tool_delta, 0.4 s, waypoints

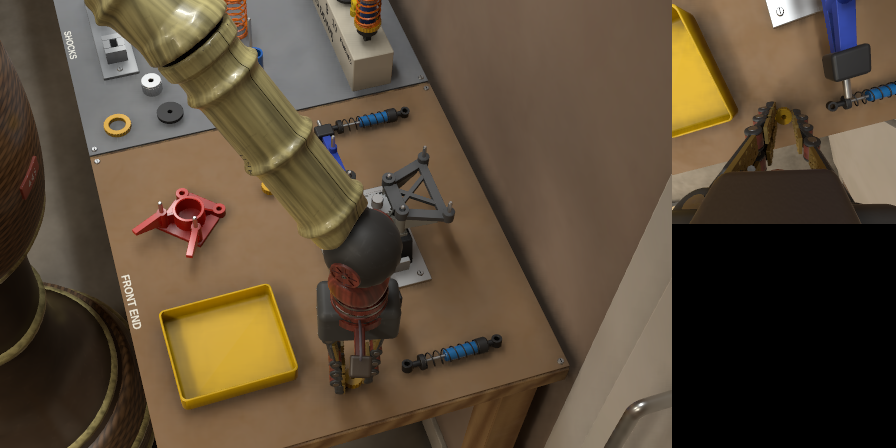R 49 1164 600, 0 100 1, 100 0 6, 22. Camera 1191, 2 82 58, 100 -2 0

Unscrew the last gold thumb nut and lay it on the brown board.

R501499503500500499515
